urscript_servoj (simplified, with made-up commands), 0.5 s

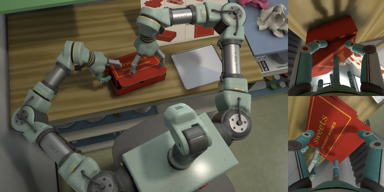R joints 103 35 -90 108 -110 110 46, 450 -127 174, -4 7 -100, -99 12 5, 122, tips 0 -69 147, 59 34 146, -60 34 146. L joints 76 26 -71 92 -112 90 43, 516 -4 100, -5 -53 -85, 99 9 -12, 54, tips 0 35 147, 30 -17 147, -31 -17 146. Torso joints 337. Base. Camera -37 176 1116, 34 -22 -91, -47 -88 4
right: servoj([1.8045, 0.6092, -1.5783, 1.8931, -1.9139, 1.9157, 0.7981])
right: rq_move(37)
right: set_thumb([0.000, -0.069, 0.147])
right: set_index([0.059, 0.034, 0.146])
right: set_middle([-0.060, 0.034, 0.146])
left: servoj([1.3351, 0.4501, -1.2419, 1.6132, -1.9521, 1.5793, 0.7564])
left: rq_move(158)
left: set_thumb([0.000, 0.035, 0.147])
left: set_index([0.030, -0.017, 0.147])
left: set_middle([-0.031, -0.017, 0.146])
set_torso([0.337])
set_base([0.000, 0.000, 0.0000])

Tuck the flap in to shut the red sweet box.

right: servoj([1.7786, 0.5233, -1.5947, 1.9510, -1.9484, 1.9214, 0.9083])
right: rq_move(35)
right: set_thumb([0.000, -0.070, 0.146])
right: set_index([0.059, 0.034, 0.147])
right: set_middle([-0.060, 0.035, 0.146])
left: servoj([1.3643, 0.4023, -1.2309, 1.4053, -1.8612, 1.5619, 0.4008])
left: set_middle([-0.030, -0.019, 0.147])
